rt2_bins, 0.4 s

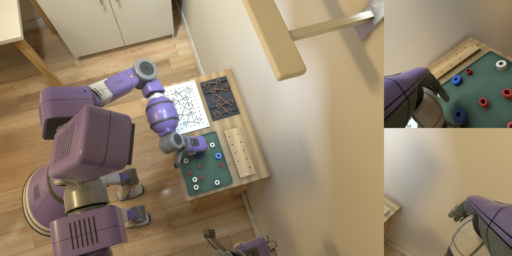R 473 -339 402, 0 0 -100, 100 0 0, 96, tips 15 -12 123, 21 106 124, 4 106 125, -13 107 122. L 448 47 51, 0 1 -100, -100 -1 0, 26, tips 15 -18 124, 15 -75 125, 7 -43 74, -10 -41 66. Base. Camera 333 -258 1298, 9 32 -94, 96 -27 0

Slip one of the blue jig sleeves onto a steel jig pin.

0 128 128 128 128 128 128 0 128 128 128 128 128 128 128 128 128 128 128 128 127 126 121 128 128 128 186 128 128 128 128 128 128 128 128 128 128 128 128 128 128 128
